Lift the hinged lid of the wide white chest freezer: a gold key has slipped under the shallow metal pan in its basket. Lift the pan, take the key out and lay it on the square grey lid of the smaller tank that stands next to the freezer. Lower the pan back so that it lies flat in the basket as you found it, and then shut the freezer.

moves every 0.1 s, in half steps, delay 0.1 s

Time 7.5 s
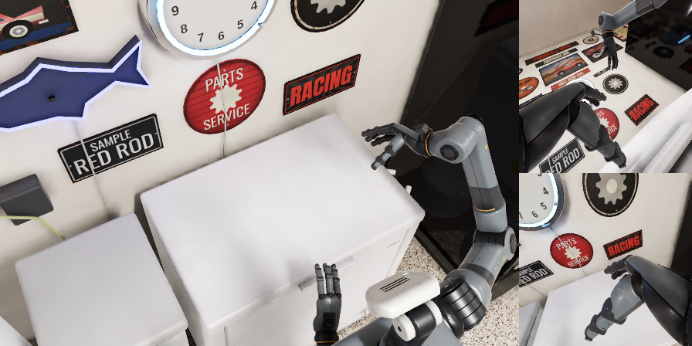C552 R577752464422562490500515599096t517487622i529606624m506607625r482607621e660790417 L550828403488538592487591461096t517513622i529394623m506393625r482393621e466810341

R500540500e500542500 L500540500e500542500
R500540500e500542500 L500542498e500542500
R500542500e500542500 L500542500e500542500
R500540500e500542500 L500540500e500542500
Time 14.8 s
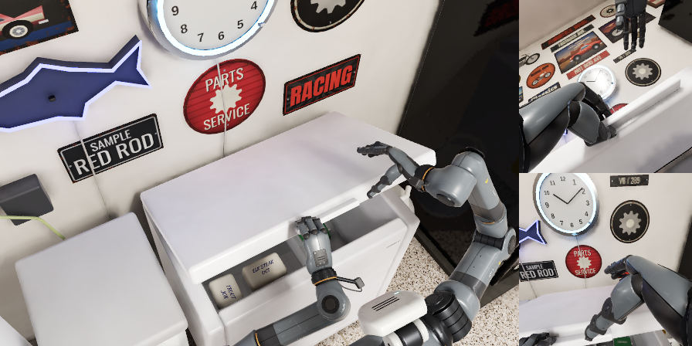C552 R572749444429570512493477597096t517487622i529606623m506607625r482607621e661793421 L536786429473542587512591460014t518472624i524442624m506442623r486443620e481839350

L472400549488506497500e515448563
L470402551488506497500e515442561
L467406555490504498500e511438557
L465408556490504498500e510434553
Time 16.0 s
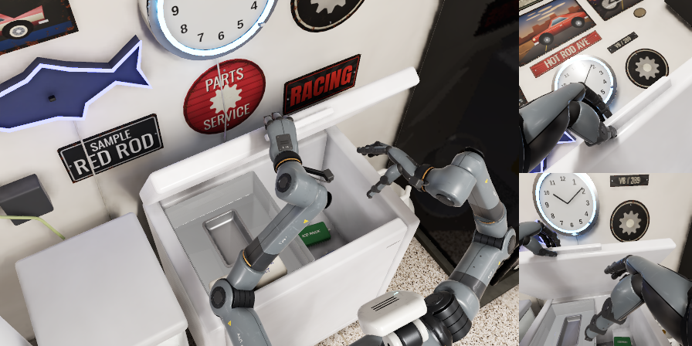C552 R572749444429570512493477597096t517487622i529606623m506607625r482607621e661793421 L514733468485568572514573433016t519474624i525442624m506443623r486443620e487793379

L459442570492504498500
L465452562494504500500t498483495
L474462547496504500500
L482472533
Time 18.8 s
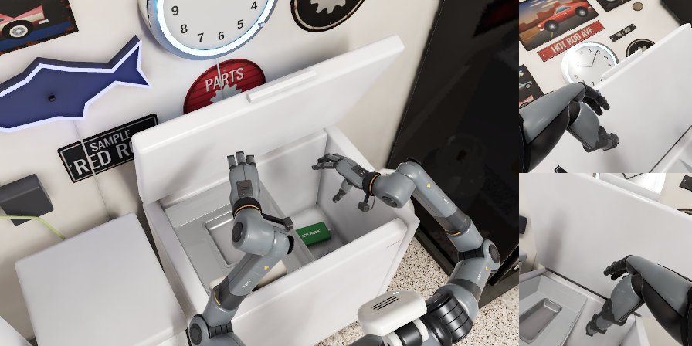C552 R552791466451584523453453574092t517494624i529601625m506604625r483600621e657813418 L493751441489573568512569428049t517486623i526421625m506421624r485421621e473812365

R462546496510492490500i500496500m500489500r500495500 L453592474490498500500
R460546492510492492500t500502499i499494499m500489499r501493500e484514505 L455592476490500498500m500499500
R460546492508492492500t500505500i500496500m500490500r500495500e478518507 L455590476490500498500
R460546490508492492500t500507500i499494500m500495500r501494500 L453590474490500500500r500499500
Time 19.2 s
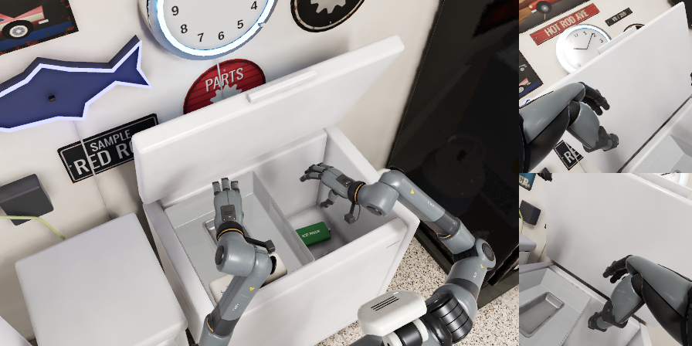C552 R543801466456586526445451567076t517501623i528593625m506593624r483593621e655815419 L483772435490577563513564424050t516486623i527420625m506420624r484420621e471828352

R460544490508494492500t500507500i499494500m500495500r500495500 L453590476490500500500
R460544490508494492500t500506500i499493500m500495500r501493500 L453590476492500500500t500501500i500499500m500499500
R464538492508494494500t500505500m500495500 L453590474492500498500
R470534493506494494500t500505500i500495500m500495500r500495500 L453590476492500498500
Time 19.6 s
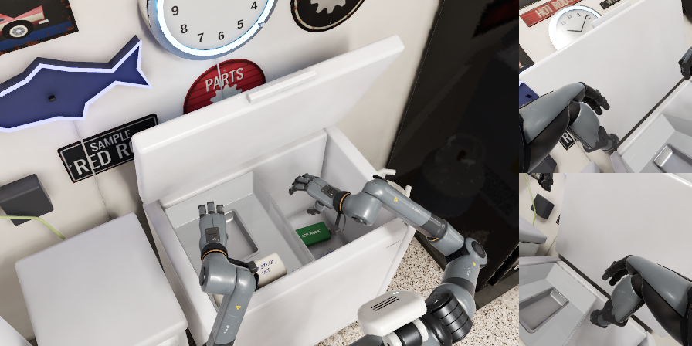C552 R535811464460586530439450561062t517508623i527586625m506586625r484587621e651818421 L473792429490581558513559420051t516487623i527420625m506419624r484419621e472840336

R474530493506496494500t500504500i500495500m500495500r500495500 L459582478492500500500
R478526495506496496500t499504500i500495500m500495500r500495500 L465570480492500500500
R484520495504496498500t500501500i500499500m500499500r500495500 L473552485494500500500
R490514498502498498500t500506500i500497500m500499500r500497500 L480538489496500500500
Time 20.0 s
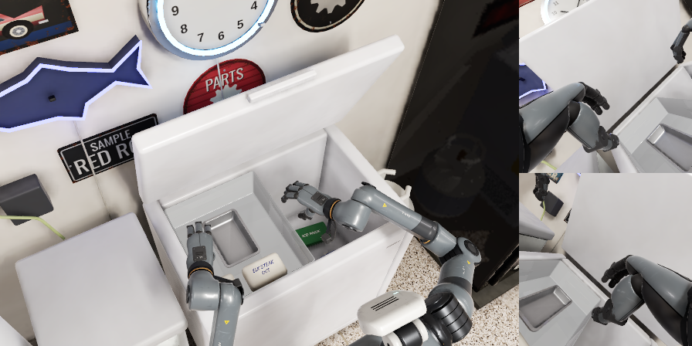C552 R529817463461586532435450557051t517513623i527581625m506580625r484580621e647820422 L464810424492584553513554417052t516487623i527419625m506419624r484419621e477849319

R494506500t500501500m500498500 L490520496
R498502500t500503500
Rt500509499i500494499m500496499 L500500500
Rt500499500i500499500m500499500
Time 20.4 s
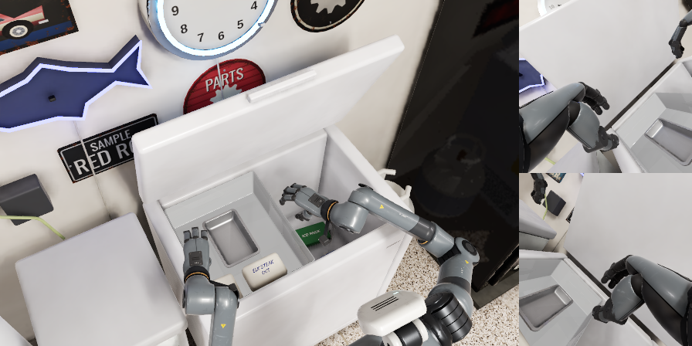C552 R528818463462587533434450556046t517516623i526578625m506579625r485579621e646820422 L463812423492585553513553416052t516487623i527419625m506419624r484419621e477849317

Ri500501500
Lt500503501i500496501m500504499
Lt500511501i501488502m500517489r501514495
Lt500519500i501483501m500531472r503534477
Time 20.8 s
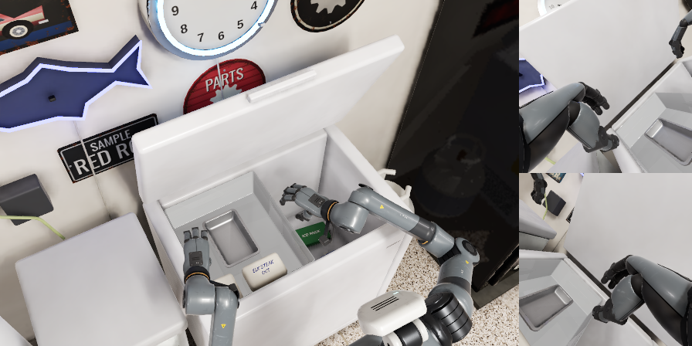C552 R529818463462586533434450556046t517515623i526578625m506578625r485579621e646820422 L463812423492585553513553416054t516489624i527417625m506422623r484420621e477849317

Lt501521498i502482499m500531459r502537459
Lt501515497i501488497m500517466r501522456
Lm500506480r500508472
Lm500501492
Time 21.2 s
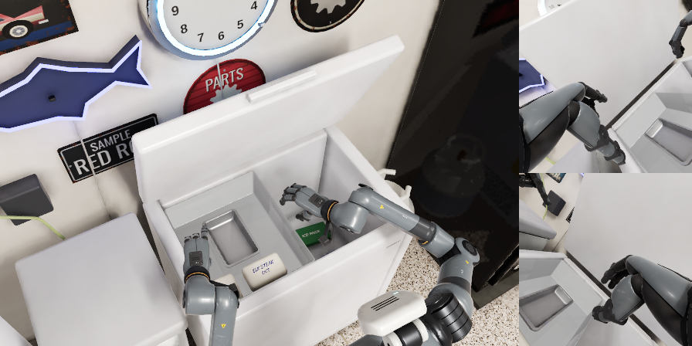C552 R529818463462586533434450556047t517515623i526578625m506578625r485579621e646820422 L463812423492585553513553416068t517511622i529398625m506455581r487459576e477849317

Lm500501496r500501494
hold
hold
hold
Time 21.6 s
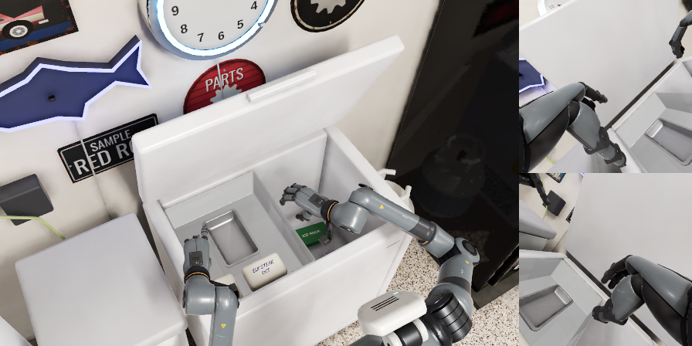C552 R529818463462586533434450556047t517515623i526578625m506578625r485579621e646820422 L463812423492585553513553416069t517513622i529399625m506456575r487460567e477849317

hold
R482510499496502496500t500501500e474510509 Lt500489502i500502500
R462524498490504490500r500498500e447512520 Lt500484501i499508500
R440538497485508485500t500505500i500498500m500499500e423508528 Lt500483496i499509499
R428548497481510481500t500502500m500498500r500498500e407504530 Lt500487491
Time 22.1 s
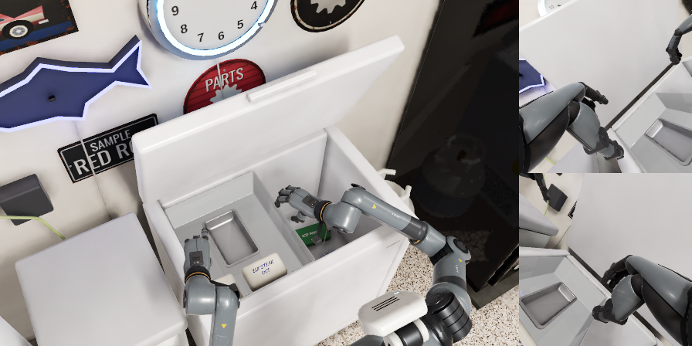C552 R524822463467590529433456560046t517516623i526578625m506578625r485578621e641822424 L463812423491585553513553416053t517500623i528406626m506456575r487460567e477849317

R418556494477512479500t500503500e398490533 Lt500487485i500507493
R414562494477512479500t500507499i500496499m500497499r500498500e396476531 Lt500489488i499511486
R420570496479512479500t500501500i500499500m500499500e401482519 Lt500496494i499511486
R428578497479510481500t500506499i500496500m500498500e411482510 Lt500497498i500508490
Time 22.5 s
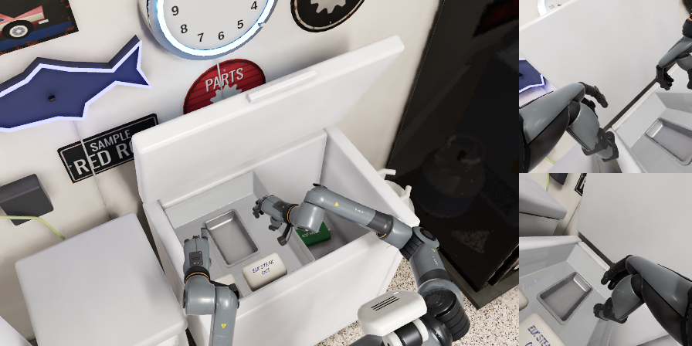C552 R506835461484597515434478572037t517521623i526574624m506575624r485576621e620820431 L463812423491585553514553416030t517484608i527420615m506456575r487460567e477849317

R440588497481508483500t500497501i500500501m500500501e426490501 Lt500497499i500501500
R452594498485508487500e436500493 Lt500498500i500500499
R462600498486508489500e448502492 Li500501499
R472600501490506492500t500498500e457506488 Li500502498
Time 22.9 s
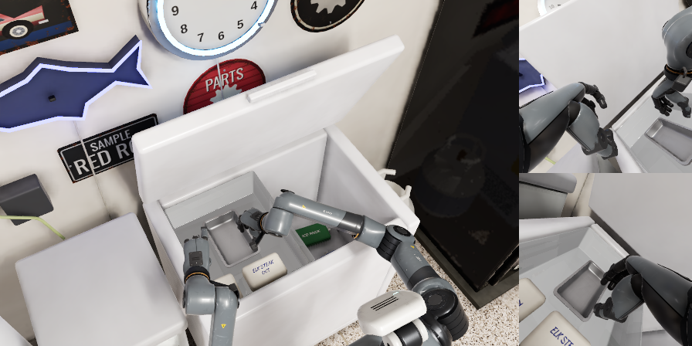C552 R495855460497600502437496578038t517520624i526574625m506575625r485575621e602818431 L463812423491585553514553416026t517482608i527423610m506456575r487460567e477849317

R478596501490504492500
R482584499492504494500
R486564499494504496500
R490546500496502498500e480496495
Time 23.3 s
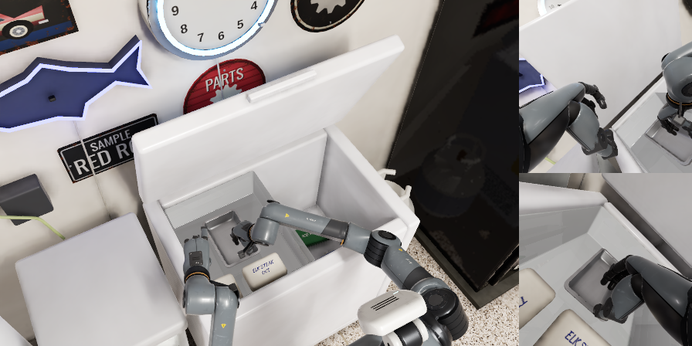C552 R490874460504600496440506580040t517519624i526574625m506575625r485575621e593820428 L463812423491585553513553416025t517482608i527425609m506456575r487460567e477849317

R494524500e490490502
hold
hold
hold
R500520500
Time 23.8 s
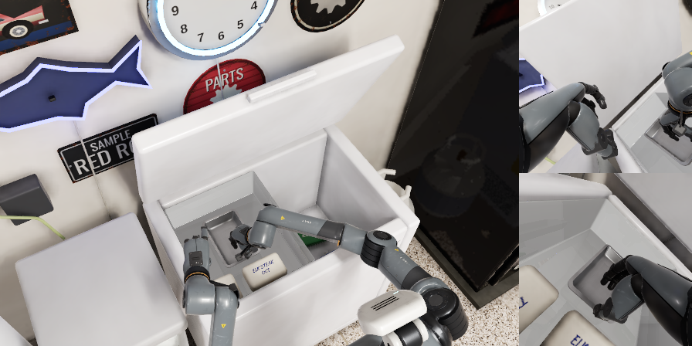C552 R489879460504600494441507580040t517519624i526574625m506575625r485575621e590819428 L463812423491585553513553416025t517482608i527425609m506456575r487460567e478849317

R500540498
R500552498
R500554500
R502550500
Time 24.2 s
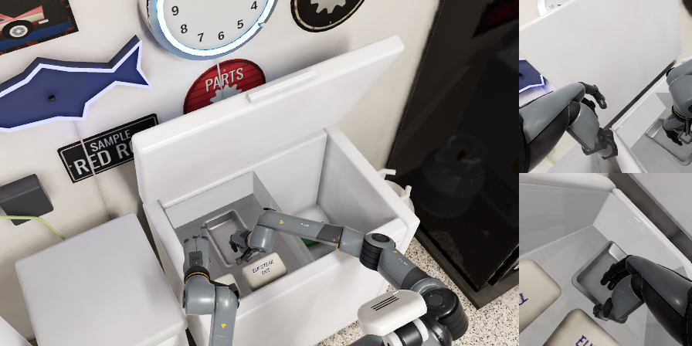C552 R489886460504600494440507580040t517519624i526574625m506575625r485575621e589821426 L463812423492585553514553416025t517482608i527425609m506456575r487460567e478849317

R500540498
R500522498
R500508498
Ri500501500
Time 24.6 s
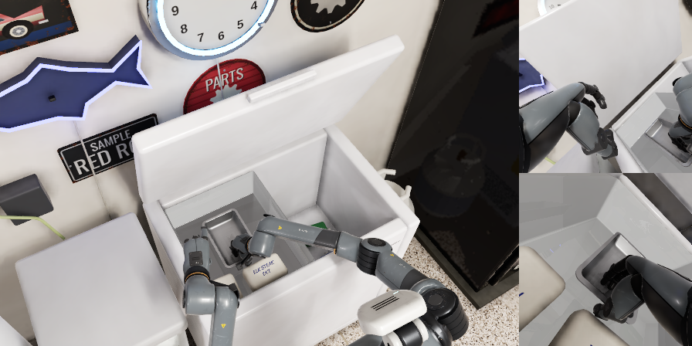C552 R489894460504600494441507580039t517519624i526574625m506575625r485575621e587823424 L463812423491585553513553416025t517482608i527425609m506456575r487460567e477849317

Rt500503500i500497500m500497500r500497500
Rt500505500i499495500m500494500r500495500
Rt500505500r500495500
Rt500504500i499494500m500494500r500495500
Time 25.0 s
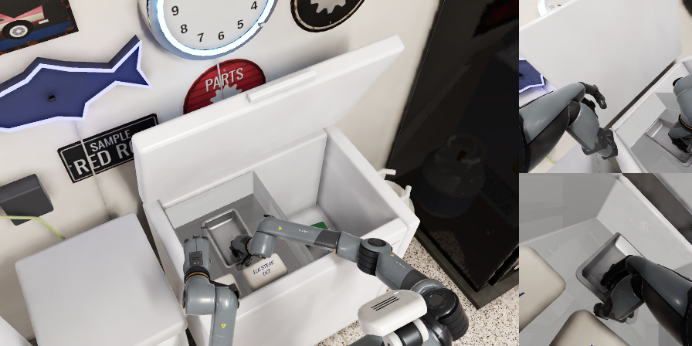C552 R489894460504600495440506580034t517522624i526572625m506572625r485573621e587823424 L463812423492585553513553416025t517482608i527425609m506456575r487460567e478849317

Rt500504500i499495500m500494500r500495500
Rt500504500i499495500m500494500r500495500
Rt500504500i499494500m500494500r500495500
Rt500504500i499495500m500494500r500495500
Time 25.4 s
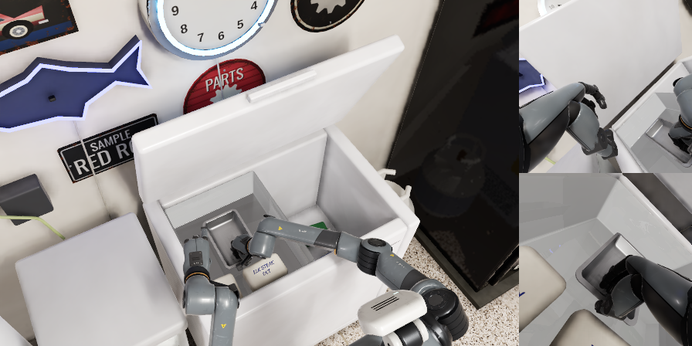C552 R489894460504600495440506580022t517527624i525565625m506564625r486566621e587823424 L463812423492585553513553416025t517482608i527425609m506456575r487460567e478849317

Rt500499500i499494500m500494500r500495500
Ri499494500m500494500r500495500
Ri499494500m500494500r500494500
Ri499494500m500494500r500494500
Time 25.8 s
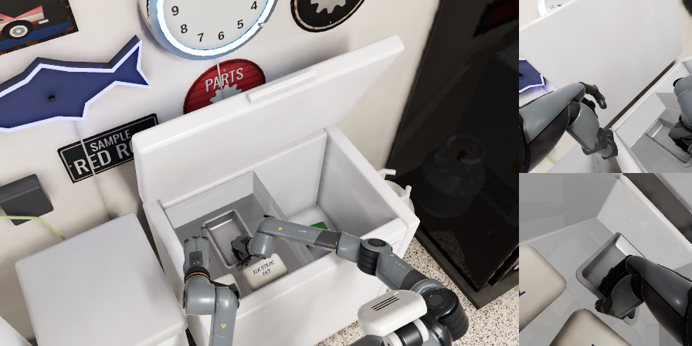C552 R489894460504600495440507580014t517527624i525558625m506557625r486560621e587823424 L463812423492585553513553416025t517482608i527425609m506456575r487460567e478849317

Rt500508499i500496499m500497499r501493500
Rt502523493i499488495m500494496
Rt504536486i499482491m500491495
Rt504534484i498480490m500490495r500495500
